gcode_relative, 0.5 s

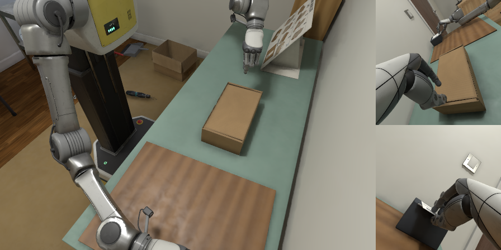R 727 -549 887, 79 3 -62, 62 3 79, 7, tips 17 39 135, 25 61 136, 6 63 136, -11 58 132. L 594 164 972, 6 -16 -98, -35 92 -18, 11, tips 15 -32 135, 17 -70 135, 7 -48 80, -11 -44 72. Base. Camera 726 -633 1525, -29 58 -76, 90 44 0

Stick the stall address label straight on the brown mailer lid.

T1 G91 G1 X0.0 Y0.0 Z0.0 A0.0 B0.0 C0.0 S0.0
T1 M100 (thumb) -0.4 6.7 -3.3
T1 M100 (index) -1.6 -11.9 -3.5
T1 M100 (middle) 0.0 -4.5 -1.8
T1 M100 (ring) -0.2 -3.2 -1.4
T2 G91 G1 X0.0 Y0.0 Z0.0 A0.0 B0.0 C0.0 S11.5
